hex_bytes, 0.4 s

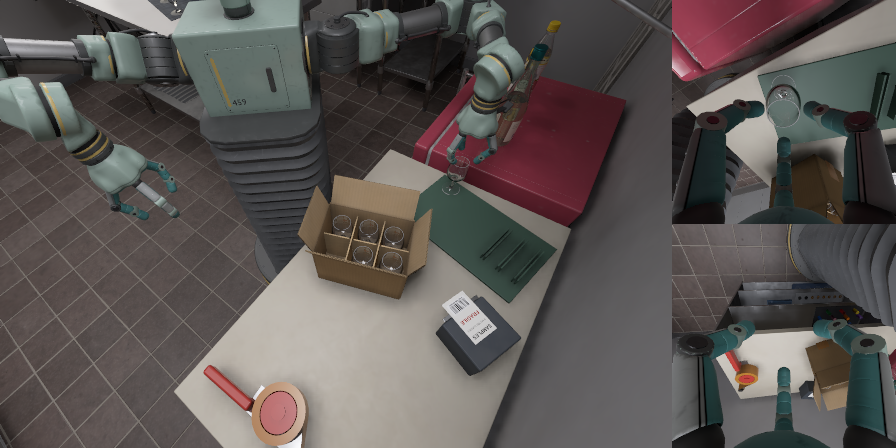R -401 494 391, 21 98 -1, 90 -19 40, 75, tips 0 -45 146, 40 23 146, -39 23 146. L 311 604 608, 0 100 0, 85 0 -53, 52, tips 0 34 147, 29 -17 147, -29 -17 147. Base. Camera 754, -5 83 55, 100 6 0

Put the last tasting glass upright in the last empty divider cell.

8008008008008008007898008008008008008008008008007F07FE7FE800800800A36800800800800800800800800800800800800
